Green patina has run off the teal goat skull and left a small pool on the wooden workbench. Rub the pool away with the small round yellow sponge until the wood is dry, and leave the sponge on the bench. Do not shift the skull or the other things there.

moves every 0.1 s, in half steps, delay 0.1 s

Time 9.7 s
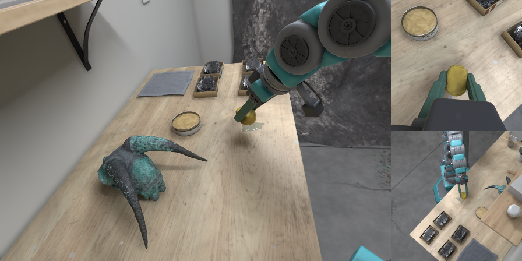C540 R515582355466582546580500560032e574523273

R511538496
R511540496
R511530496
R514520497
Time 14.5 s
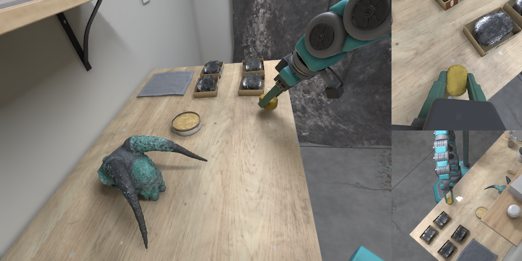C540 R533586373466582546580500560032e587524287

R502522501
R500524500
R500518500500500500540
R502510501500500500540
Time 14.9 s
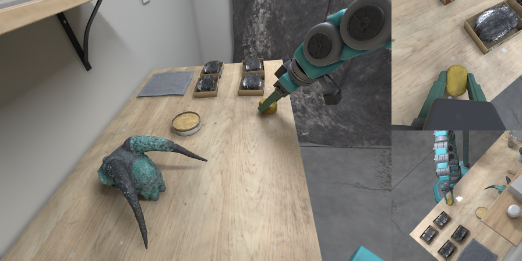C540 R533591373466582546580500560032e587525287

R502504501500500500540
R501502503500500500540
R501500503500500500533
hold
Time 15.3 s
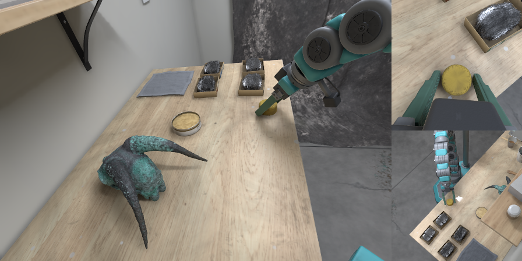C540 R533592373466582546580500560060e587526288

hold
hold
hold
hold
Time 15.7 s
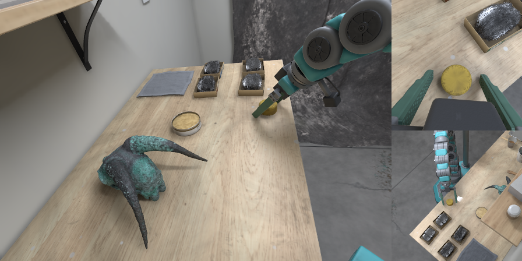C540 R533592373466582546580500560080e587526288

R504486495
R509472489
R514452482
R519438476
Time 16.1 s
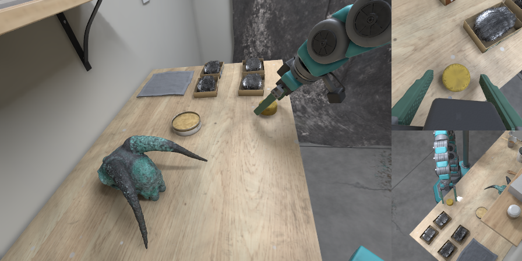C540 R535587371466582546580500560080e588525286

R521430472
R520432474
R514446482
R509466489
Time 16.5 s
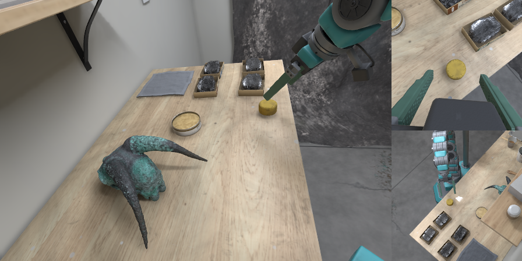C540 R539573365466582546580500560080e591522280

R504484495
hold
hold
hold
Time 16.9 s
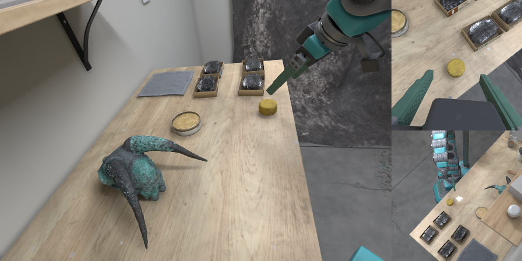C540 R540569364466582546580500560080e592520278

hold
hold
hold
hold
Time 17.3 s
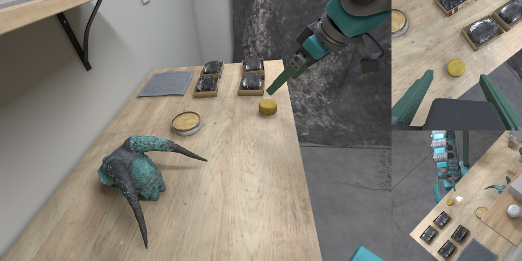C540 R540569364466582546580500560080e592520278

hold
hold
hold
hold
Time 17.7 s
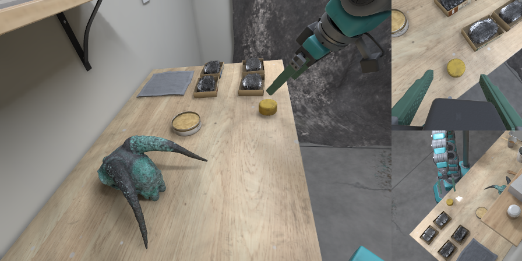C540 R540569364466582546580500560080e592520278

hold
hold
hold
hold
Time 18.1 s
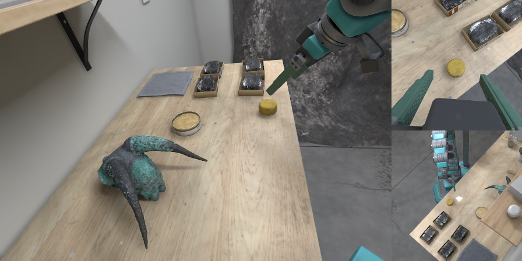C540 R540569364466582546580500560080e592520278

hold
hold
hold
hold
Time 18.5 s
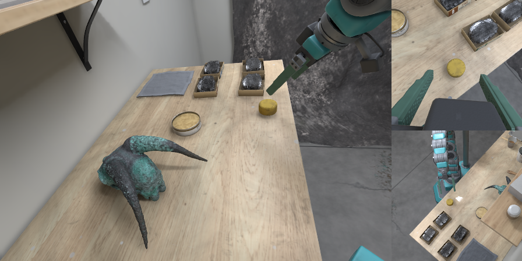C540 R540569364466582546580500560080e592520278

done
